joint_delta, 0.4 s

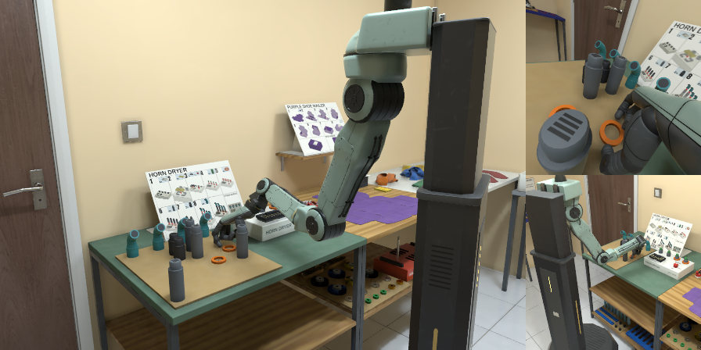R joints 27 20 82 36 -82 -32, 640 -119 17, -6 31 -95, 98 21 0, 37, tips 20 17 137, 20 95 138, 8 52 90, -13 49 80. Torso joints 609. Base. Camera -232 968 584, 54 -82 -21, -84 -55 -2

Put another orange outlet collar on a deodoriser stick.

R499497481502518488477t502511493i502490492m500500500r500500499 B500500500
